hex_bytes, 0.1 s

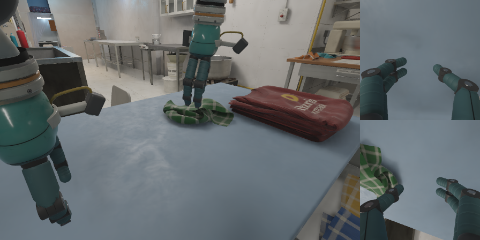R 42 127 405, -8 99 10, -32 7 -94, 62, tips 0 -40 146, 12 39 147, -12 39 146. L -165 194 173, -4 99 10, 60 10 -80, 50, tips 0 34 145, 12 -33 146, -12 -33 147. Base. Head -37 26. Camera 1079, 0 43 90, 100 0 0

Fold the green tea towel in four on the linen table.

8137938008048028B77A680080080080080080080080F8008008008008008008009B2800800800800800800800800800800800800800800
